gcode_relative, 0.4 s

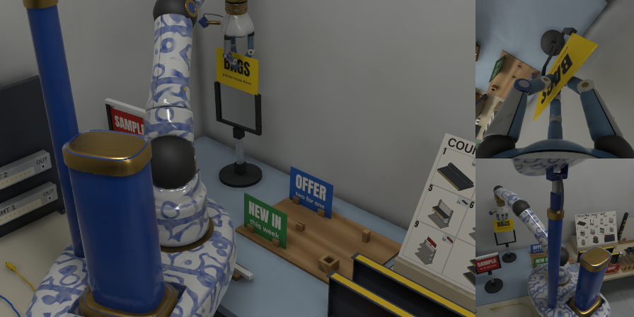R 634 59 355, 3 3 -100, 94 -34 1, 0, tips 0 -6 146, 5 5 145, -4 5 146. Base. Camera -1015 -550 1071, 81 30 -50, 33 -94 -4

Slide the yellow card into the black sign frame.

G91 G1 X0.8 Y2.7 Z-7.4 A-1.9 B0.3 C0.0 S52.8
